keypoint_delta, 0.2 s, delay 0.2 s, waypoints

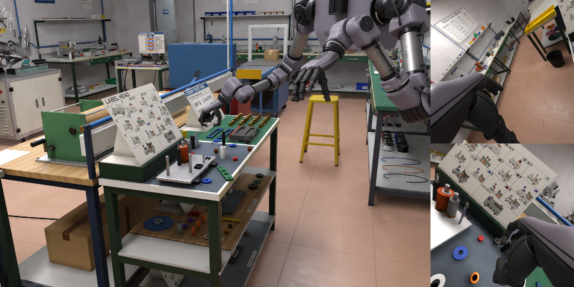R -34 493 1830, -4 100 0, -99 -4 16, 13, tips 15 26 108, 23 66 110, 5 43 74, -11 40 66, -27 38 60. L 281 228 1158, -3 98 -21, 90 12 41, 96, tips 15 12 123, 26 -105 124, 5 -106 125, -16 -106 122, -40 -102 103. Base. Camera 1424, -1 30 95, 100 2 0

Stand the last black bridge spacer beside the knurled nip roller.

R550520589495500499505500505t500500500i500499499m500500500r500500500l500500500 L501500499499500504499500503 B500500500
